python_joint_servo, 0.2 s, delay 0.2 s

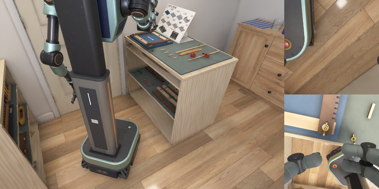R joints 52 -7 61 -5 -112 124, 644 -174 974, 1 0 -100, -51 -86 -1, 24, tips 0 -21 129, 12 20 131, -12 20 131. L joints -32 4 66 0 -35 -89, 81 286 488, 0 6 -100, 3 100 6, 126, tips 0 75 145, 12 -74 147, -12 -74 147. Torso joints 737. Base. Camera -848 -499 1480, 75 20 -62, 26 -97 0
right.servo_j([0.905, -0.126, 1.064, -0.083, -1.960, 2.170])
right.gripper.move(0.024)
right.move_thumb(0.000, -0.021, 0.129)
right.move_index(0.012, 0.020, 0.131)
right.move_middle(-0.012, 0.020, 0.131)
left.servo_j([-0.556, 0.073, 1.156, 0.003, -0.604, -1.561])
left.gripper.move(0.126)
left.move_thumb(0.000, 0.075, 0.145)
left.move_index(0.012, -0.074, 0.147)
left.move_middle(-0.012, -0.074, 0.147)
torso.move(0.737)
base.move(0.000, 0.000, 0.000)

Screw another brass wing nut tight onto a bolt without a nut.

right.servo_j([0.849, -0.118, 1.114, -0.088, -1.961, 1.601])
left.servo_j([-0.556, 0.073, 1.157, 0.003, -0.605, -1.561])
